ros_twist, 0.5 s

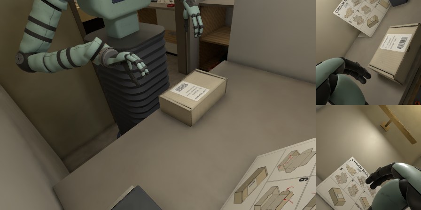R 403 -285 1014, 74 -3 -67, 67 -2 74, 60, tips 12 3 105, 17 75 105, 3 75 106. L 361 40 1036, -3 0 -100, -91 41 3, 60, tips 13 -3 104, 18 -75 105, 3 -76 105. Base. Camera 775 -571 1286, -57 52 -63, 74 66 -12

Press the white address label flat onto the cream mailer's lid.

right_twist: {linear: {x: 0.001, y: 0.000, z: -0.001}, angular: {x: 0.00, y: 0.00, z: 0.00}}
right_gripper: {position: 0.060}
right_thumb: {thumb_x: 0.000, thumb_y: 0.000, thumb_z: 0.000}
right_index: {index_x: 0.000, index_y: 0.000, index_z: 0.000}
right_middle: {middle_x: 0.000, middle_y: 0.000, middle_z: 0.000}
left_twist: {linear: {x: 0.001, y: -0.001, z: -0.001}, angular: {x: 0.00, y: 0.00, z: 0.00}}
left_gripper: {position: 0.060}
left_thumb: {thumb_x: 0.000, thumb_y: 0.000, thumb_z: 0.000}
left_index: {index_x: 0.000, index_y: 0.000, index_z: 0.000}
left_middle: {middle_x: 0.000, middle_y: 0.000, middle_z: 0.000}
cmd_vel: {linear: {x: 0.000, y: 0.000}, angular: {z: 0.000}}
